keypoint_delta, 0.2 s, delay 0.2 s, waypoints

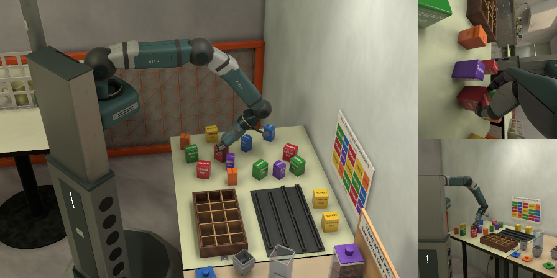R 30 1292 1651, -42 82 39, -69 0 -73, 22, tips 15 20 124, 15 70 126, 6 43 67. Base. Camera 1356, -1 60 80, 100 2 0

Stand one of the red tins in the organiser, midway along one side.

R500475498492500492510500512t500506499i500495499m500500501 B500500500
